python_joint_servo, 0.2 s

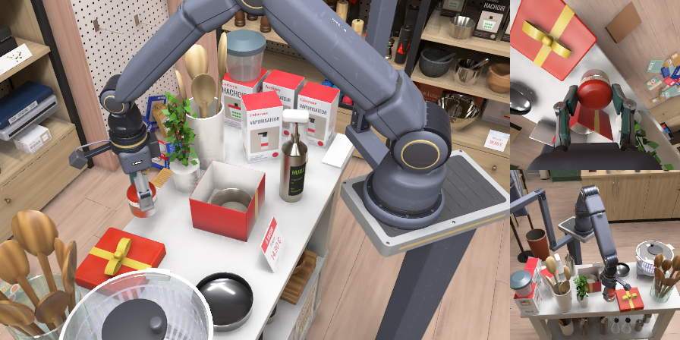R joints 35 45 6 91 -6 44 -31, 518 -244 99, 1 0 -100, 8 -100 0, 55. Camera 532 431 761, -25 -68 -69, -94 34 0
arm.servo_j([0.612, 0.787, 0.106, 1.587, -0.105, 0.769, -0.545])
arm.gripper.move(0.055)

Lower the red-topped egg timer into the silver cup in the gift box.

arm.servo_j([0.640, 0.632, 0.139, 1.750, -0.117, 0.771, -0.622])
arm.gripper.move(0.042)
